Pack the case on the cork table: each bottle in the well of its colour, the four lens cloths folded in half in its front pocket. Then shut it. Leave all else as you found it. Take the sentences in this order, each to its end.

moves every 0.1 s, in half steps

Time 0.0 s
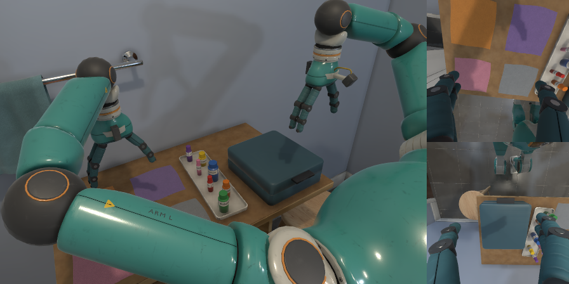C533 R566583406500600500417500444126t500425646i512574647m488574647e630548437 L443600381501600500583499556126t500575645i512426647m488426647e449559309

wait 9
R500502500t500501500i500499500m500499500
R500508498t500509500i500491500m500491500
R497518494t500512500i500488500m500488500
R497530492500502500500t500511499i500489499m500489499
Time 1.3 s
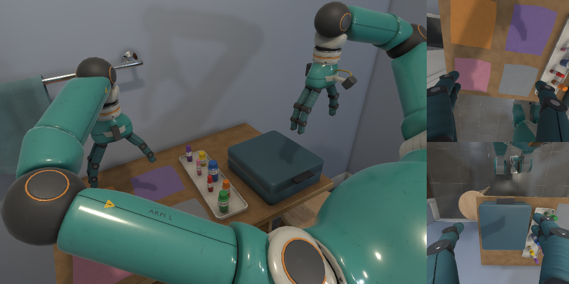C533 R565585406500600500417500444115t500433646i512565647m488565647e630549437 L443600381501600500583499556126t500575645i512426647m488426647e449559309

R495540491t500508499i500490499m500490499
R494544489502502502500t500506500i500489500m500489500
R494546489502502502500t500506500i500495500m500495500
R496546488t500506500i500495500m500495500
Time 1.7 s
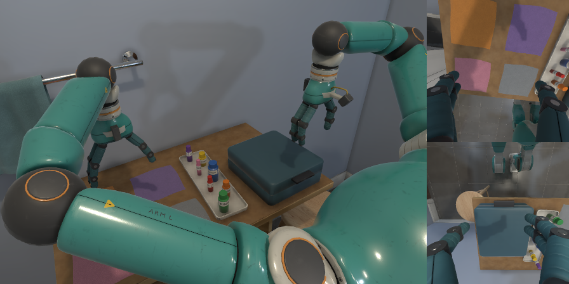C533 R564595403499600502416500446094t500443646i512553647m488553647e628551439 L443600381501600500583499556126t500575645i512426647m488426647e449559309

R494546489500502500500t500500501i500497500m500497500e495506505
R494546489t500510501i500486500m500486500
R494544487500502502500t500503500i500499500m500499500
R496546486500504502500t500508499i500496500m500496500
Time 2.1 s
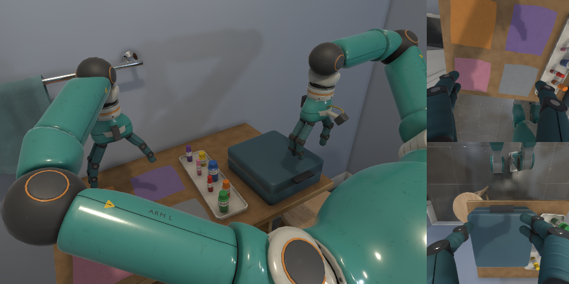C533 R563605401499600502415500447078t500450646i512545647m488545647e626553440 L443600381501600500583499556126t500575645i512426647m488426647e449559309

R496546488t500498499i500506500m500506500
R495542491502502500500
R495536491
R497526492
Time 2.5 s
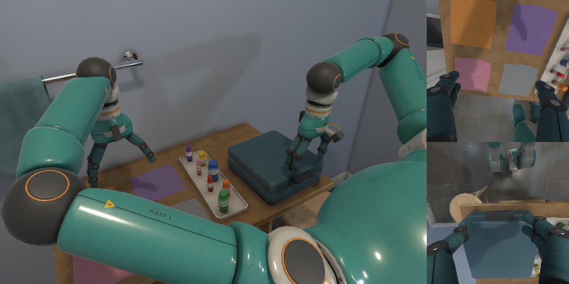C533 R562614398499600503414501449085t500448646i512550647m488550647e622555442 L443600381501600500583499556126t500575645i512426647m488426647e449559309

R499518496
R500510498
hold
hold
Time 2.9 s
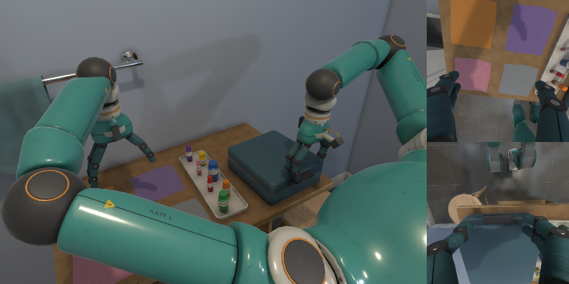C533 R561617398499600503414500449085t500448645i512551647m488551647e621556442 L443600381501600500583499556126t500575645i512426647m488426647e449559309

hold
R500502500
R500508500500496500500
R500510498500492500500
R500510498500490502500
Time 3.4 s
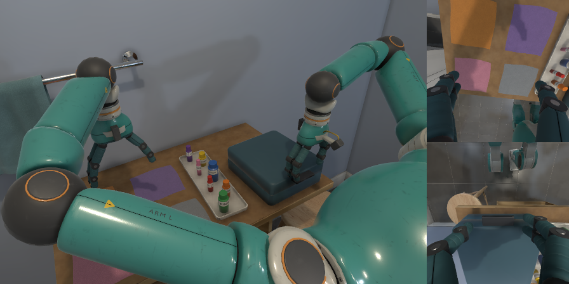C533 R561618398498600503416500445085t500448645i512551647m488551647e621557442 L443600381501600500583499556126t500575645i512426647m488426647e449559309

R502510498500490502500e502500500
R502512498500492500500e502500502
R500512498500492500500
R500512500500494500500
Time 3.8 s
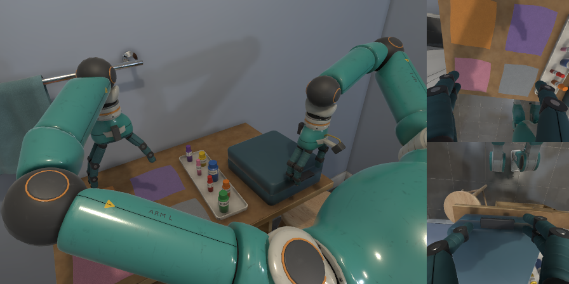C533 R561621397498600503420500440085t500448645i512551647m488551647e621558443 L443600381501600500583499556126t500575645i512426647m488426647e449559309

R500510500500496500500
R502510500498496500500
R500512498498496500500
R500512500500498500500
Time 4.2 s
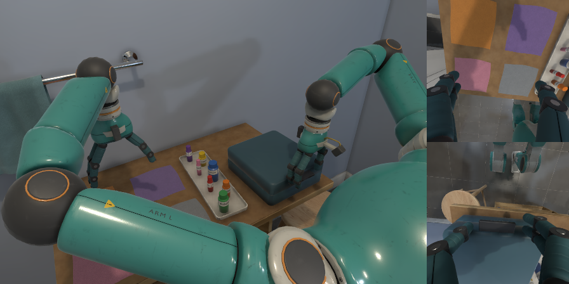C533 R562624397497600502422499438085t500448645i512551647m488551647e620559443 L443600381501600500583499556126t500575645i512426647m488426647e449559309

R500512500
R500510500
R500510500
R500510500
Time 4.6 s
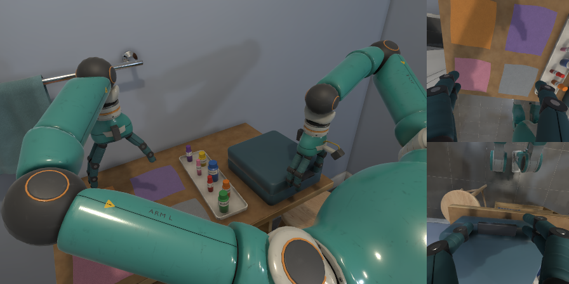C533 R562626397498600503422500438085t500448645i512551647m488551647e620560444 L443600381501600500583499556126t500575645i512426647m488426647e449559309

R500510500
hold
hold
hold
Rt500509500i500494500m500494500
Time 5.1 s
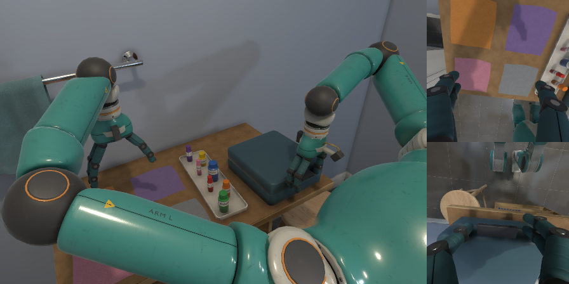C533 R562627397498600502422500438085t500448645i512551647m488551647e619561444 L443600381501600500583499556126t500575645i512426647m488426647e449559309

Rt500515500i500488500m500488500
Rt500512500i500488500m500488500
Rt500501500i500495500m500495500
Ri500499500
Rt500513498i500491499m500490499
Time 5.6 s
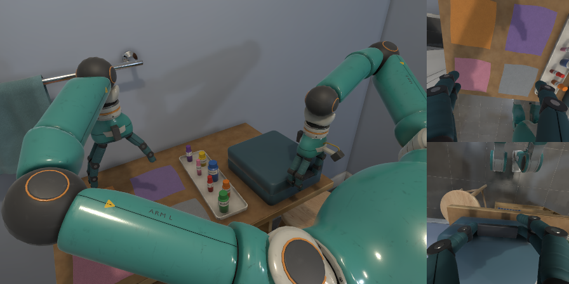C533 R562627397498600503422500438067t500456646i512540647m488541647e619561444 L443600381501600500583499556126t500575645i512426647m488426647e449559309

Rt500526495i500482497m500480497
Rt500527494i500481496m500479496
Rt500530492i500481496m500471494
Rt500524495i500491499m500473496
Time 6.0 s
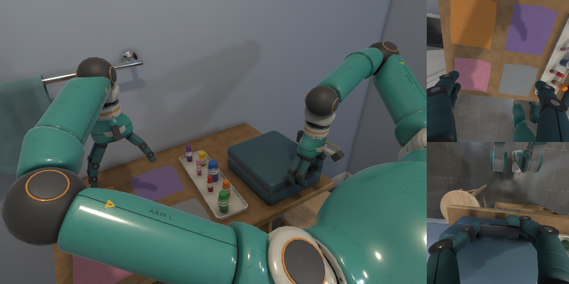C533 R562627397497600502422500438051t500463645i512520643m488543646e620561444 L443600381501600500583499556126t500575645i512426647m488426647e449559309

Rt500515497i500501501m500477497
Rt500509499i500509503m500481498
Rt500505500i500511503m500484499
Rt500503500i500510502m500487499
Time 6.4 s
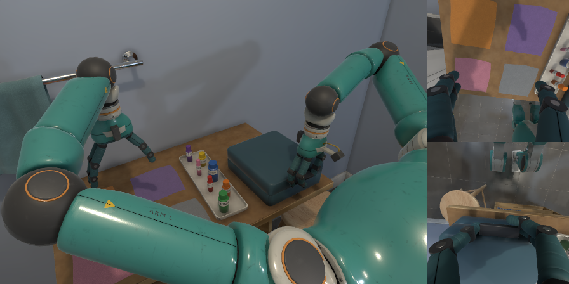C533 R562627397497600502422499438054t500462645i512524645m488543647e620561444 L443600381501600500583499556126t500575645i512426647m488426647e449559309

Rt500503500i500507501m500488499
hold
Rt500505499i500501500m500485499
Rt500509498i500497499m500482498
Rt500511498i500496499m500481498
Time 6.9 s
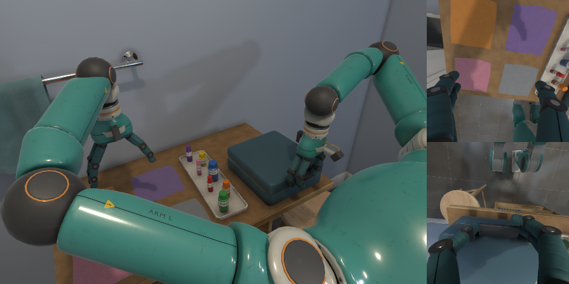C533 R561627397497600502422499438058t500461645i512530646m488542647e619561444 L443600381501600500583499556126t500575645i512426647m488426647e449559309

R500498502
R500494502t500510499m500484498
R500490502t500509499m500485498
R498490502t500508499i500501500
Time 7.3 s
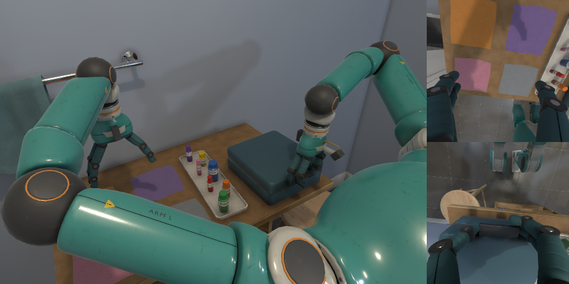C533 R561626397497600502422499438056t500461645i512527645m488542647e620560444 L443600381501600500583499556126t500575645i512426647m488426647e449559309

R498490502m500486498
R500488502t500507499i500502500
R500488502
R498488500t500508499m500485498
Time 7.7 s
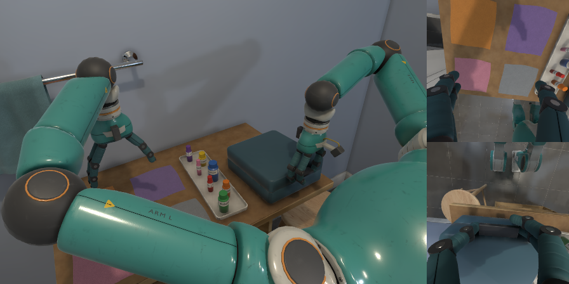C533 R561624398497600502422500438057t500460645i512528645m488542647e620560444 L443600381501600500583499556126t500575645i512426647m488426647e449559309

R498488500t500509499i500499500m500484498
R500488500t500511499i500498500m500483498
R500486500
R500486500m500484498
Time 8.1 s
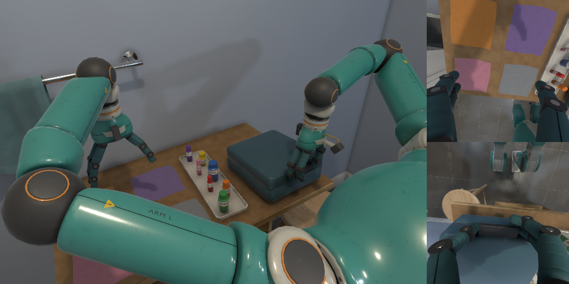C533 R561621398498600502422500438057t500460646i512527645m488541647e621559443 L443600382501600500583499556126t500575645i512426647m488426647e449559309

R500486502m500486498
R498488502
R498488500t500510499i500501501m500486499
R500490500t500509499m500487499
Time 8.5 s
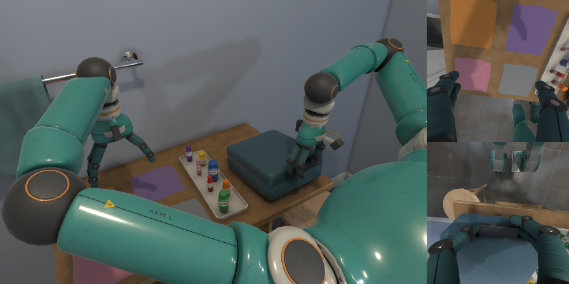C533 R561619399498600502422500438057t500460646i512527646m488541647e621558443 L443600382501600500583499556126t500575645i512426647m488426647e449559309

R500494500i500501500
Rt500508499i500501500
hold
Rm500485498
Rt500509499
R501500496
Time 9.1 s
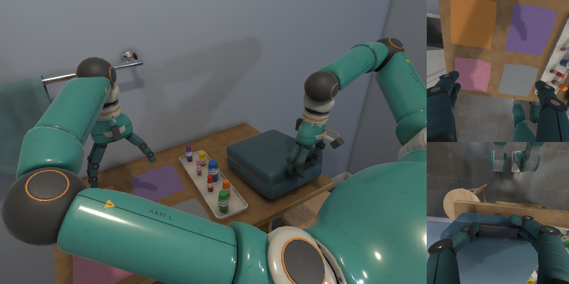C533 R561619399497600502422500438058t500460646i512528646m488541647e621558443 L443600382501600500583499556126t500575645i512426647m488426647e449559309

R501504494
R501510494e498494498
R501512496
R501512496
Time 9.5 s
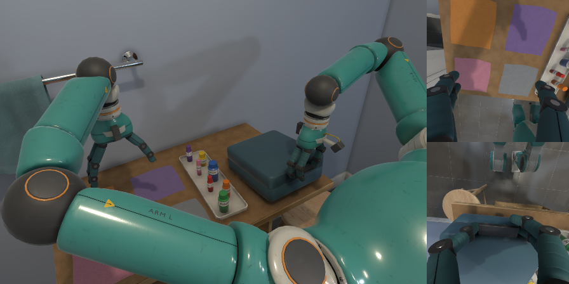C533 R561621398498600502422500438058t500460646i512528646m488541647e621558443 L443600381501600500583499556126t500575645i512426647m488426647e449559309

R501512496
R502512498
R502512498
R500512500
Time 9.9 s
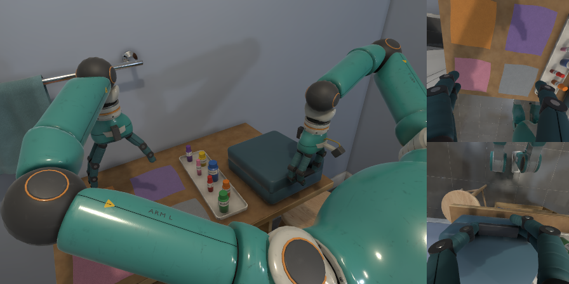C533 R561624397498600502422500438058t500460646i512528646m488541647e620559443 L443600381501600500583499556126t500575645i512426647m488426647e449559309

R500510500
R500508500
R500508500
R498506502
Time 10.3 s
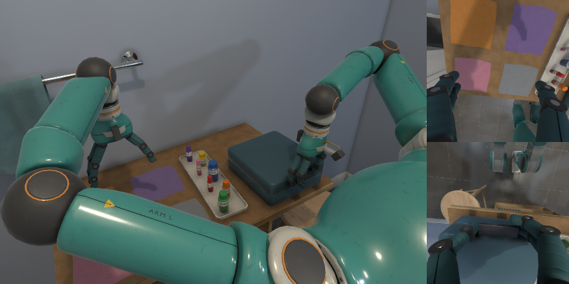C533 R562626397498600502422500438058t500460646i512528646m488541647e619560444 L443600381501600500583499556126t500575645i512426647m488426647e449559309

R498504502
hold
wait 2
L500498500
L500494500e494510503
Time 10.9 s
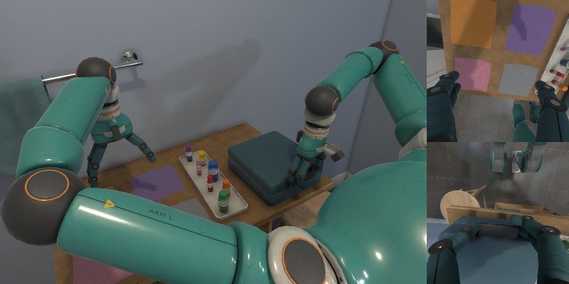C533 R562627397498600502422500438058t500460646i512528646m488541647e619560444 L443600381501600500583499556126t500575645i512426647m488426647e449559309

Re500490500 L500486500e493510505
Re498488500 L498482500e494500503
R500502502e498486500 L500478500e496494503
Re496484501 L500474500e497490505
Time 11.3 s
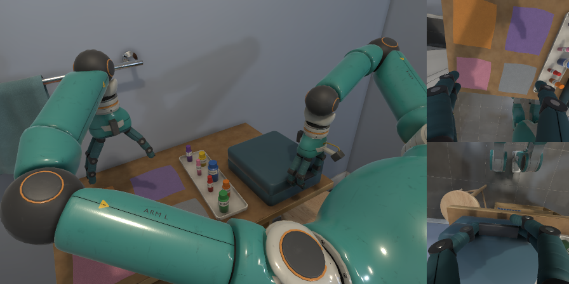C533 R562627397498600502422500438058t500460646i512528646m488541647e619558444 L443596381501600500583499556126t500575645i512426647m488426647e448559310

Re496484501 L500470500500500500500e499484504
Re494482501 L500466502e501480504
Re494480501 L500462500e501478504
Re494478501 L500460500e501472504
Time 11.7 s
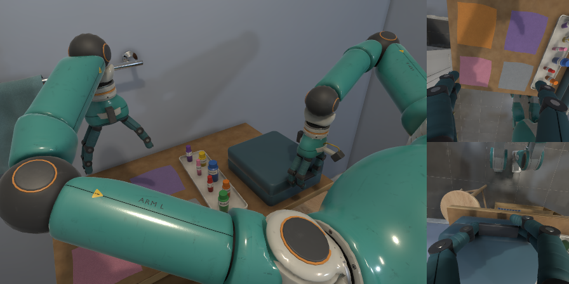C533 R562627397498600503422500438058t500460646i512528646m488541647e618554444 L443588381501600501583499556126t500575645i512426647m488426647e447555311

R500500500e492478499 L500460502e501470504
Re492478499 L500458502e503468504
Re494478499 L500458500e502468502
R500500500e494476499 L500458500e502468502
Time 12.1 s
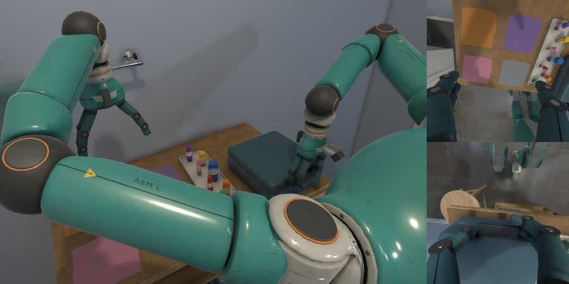C533 R561627397498600503422500438058t500460646i512528646m488541647e616549444 L443578381501600500583499556126t500575645i512426647m488426647e448548312

Re494476497 L500460500e502468502
Re494480497 L500464500e504472499
Re495480497 L500466500e504474501
R500498500e495482497 L500470500e504476501
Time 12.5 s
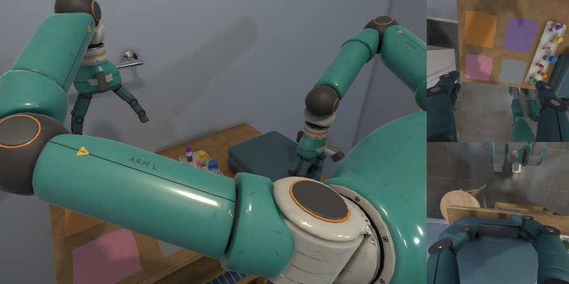C533 R561627397498600503422500438058t500460646i512528646m488541647e615544443 L443570381501600500583499556126t500575645i512426647m488426647e448541313

Re497484496 L500474500e502480502
L500482500e502486502
R500498500 L498486502
Re500490498 L498494502e501500504
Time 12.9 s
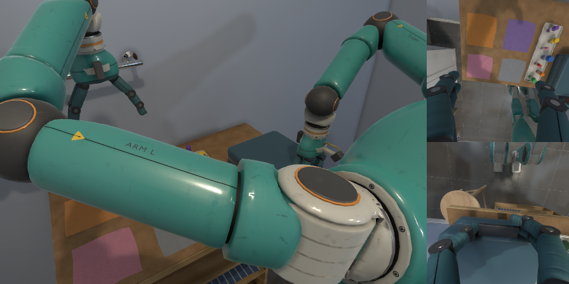C533 R561627397498600502422500438058t500460646i512528646m488541647e614542443 L443566381501600500583499556126t500575645i512426647m488426647e449538314

Le499504506
hold
hold
hold
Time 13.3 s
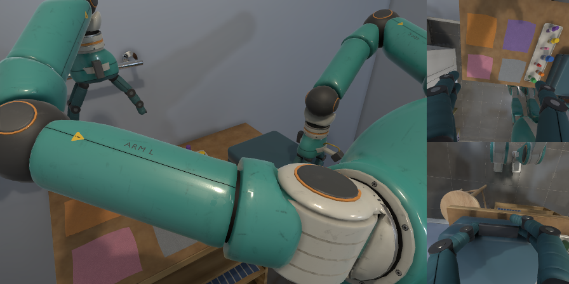C533 R561627397498600502422500438058t500460646i512528646m488541647e614540442 L443566382501600500583500556126t500575645i512426647m488426647e449538314

hold
L508506497502500498500t500495500i500505500m500505500
L516514496505498495500e497498478
L522522495507498495500t500495500i500505500m500505500e496498470
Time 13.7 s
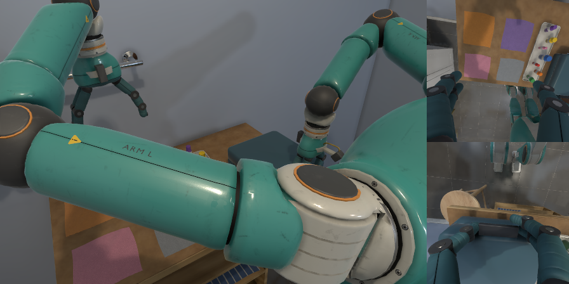C533 R561627397498600503422500438058t500460646i512528646m488541647e614540442 L445568381503600503583496556123t500570646i512431647m488431647e449538312

L527528492509498493500t500496500i500504500m500504500e495502462
L531536492509498491500t500496500i500504500m500505500
L533536491511498490500i500504500m500504500
R500498500 L533536491511498490500t500497500i500504500m500504500
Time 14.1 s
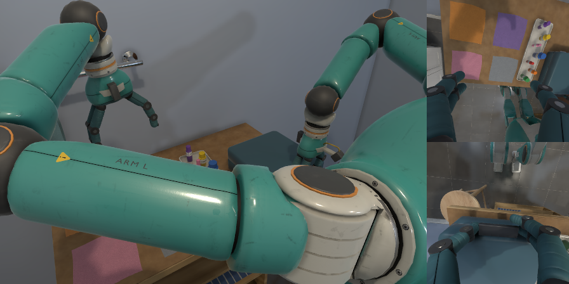C533 R561627397498600502422500438058t500460646i512528646m488541647e614540442 L452576380509599510581487557113t500566646i512436647m488436647e447540304

L533534491511498492500i500504500m500504500
L533536493511500492500t500497500i500504500m500504500
L533536493511500490500t500497500i500504500m500504500
L533536491511498490500t500497500i500504500m500504500
